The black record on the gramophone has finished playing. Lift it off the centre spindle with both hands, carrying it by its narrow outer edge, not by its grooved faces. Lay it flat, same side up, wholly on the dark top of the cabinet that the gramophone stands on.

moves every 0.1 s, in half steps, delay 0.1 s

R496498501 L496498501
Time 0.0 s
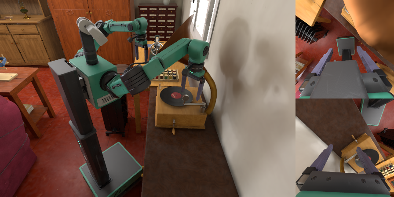C538 R555623415500600500432500574080e492577378 L491623510500600500567500426080e424578539

R496508499499496498500 L493504504501500498500
R496524495496488495500 L486516508502502493500
R499548490492476488500 L482532516502504487500
R504576486487466483500 L480550523502506480500
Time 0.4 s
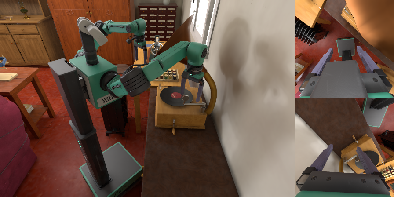C538 R555627414503600498428504569080e491578377 L490625512504600501567498425080e422579540

R513594488484458480500 L489564526503506474500
R525602493479452479500e496506493 L506574527504506472500
R534602502477448478500 L527580527505506469500
R540600515477446478500 L544582527507506467500
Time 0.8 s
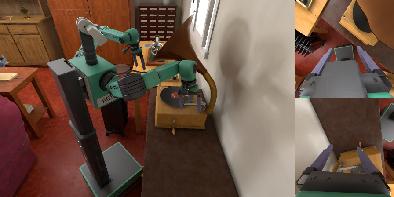C538 R560648412520597488411523540080e489581373 L490640518523597503562488422080e411586549

R542596529475446478500 L553578524506508465500e487542519
R539592538475446478500 L560572519504508463500
R530592543473448479500 L565562516503510461500
R520594544470450478500 L569552513501512460500
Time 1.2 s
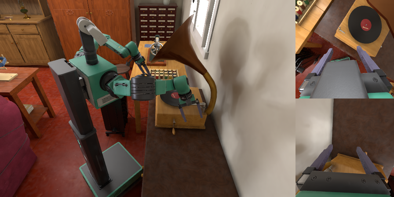C538 R569670418540590482408540496080e498585376 L503657522548588504552475418080e408596554

R504590543469450474500 L570542510501514460500
R491580538470450471500 L570532510499516461500
R477562536471452467500 L566522511499516463500
R463542536471452465500 L560514513500518466500
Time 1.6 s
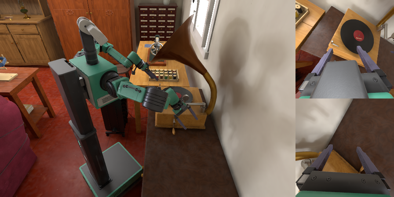C538 R569689428563576481427549453080e510601379 L518666524570571497534462414080e409609556

R453520544471452467500 L555512517500520471500
R448500555471450467500 L552510520498522473500
R449482574472450471500 L546512520497524476500
R454468591474450475500 L540514515496524480500
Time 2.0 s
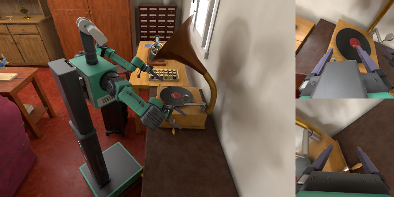C538 R559692439583555494463548421080e508624377 L530669527582555483511457410080e411619555

R464458603477450480500 L535516512495524485500
R476454607481448485500 L531518512496522487500
R482456601486448489500 L524518511497520490500
R483458591492452494500 L518516511496520495500
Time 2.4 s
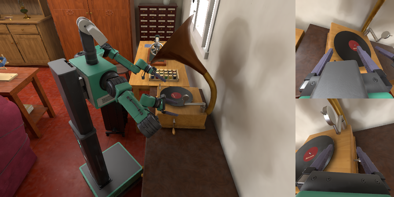C538 R552684461587545519501536407080e504639379 L538674529582545466490454412080e418619553

R485466567497460497500 L512510511498516499500
R489478539500472500500 L506504507498512501500
R493488517500484500500
R495496506 L498498499501502502500
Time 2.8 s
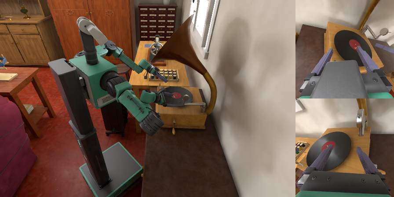C538 R549678474581544539526534409080e507636380 L541677531578544456479452415080e428615549

hold
hold
hold
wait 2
R498496499 L496496499
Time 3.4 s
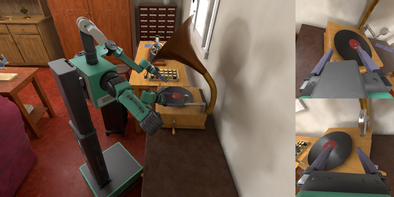C538 R549678474580544540527534410080e507635380 L541677531578545456480452415080e429614549

hold
hold
L498500499
R507506502 L503502497
R517514507 L512506492
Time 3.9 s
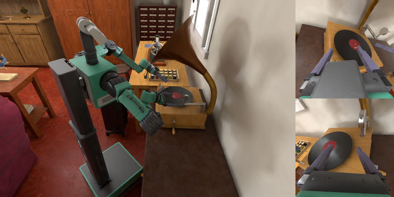C538 R549678474580544540527534410080e507635380 L540676531578545456480452415080e428614549

R529522512 L524514489499498498500
R536526516500498500500 L533522484
R532524515 L531526486502498499500
R523518514500498500500 L524524489
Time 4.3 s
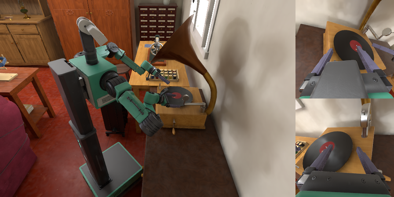C538 R555682477580544540527533410080e506640382 L545680529578544456480452415080e433618546

R512510511500498500500 L512518492500498500500
R504504507500498500494 L505512494500498500494
R499502502 L499504498
R498502501 L498502501
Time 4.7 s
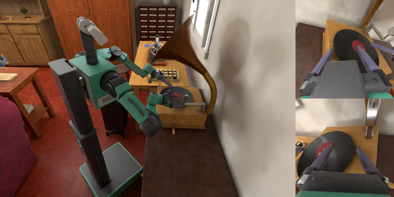C538 R559686479579544541528533410078e506643384 L550685527579545458481452414077e437622542

hold
hold
L496498499
R496496499500500500480 L496498499500500500480
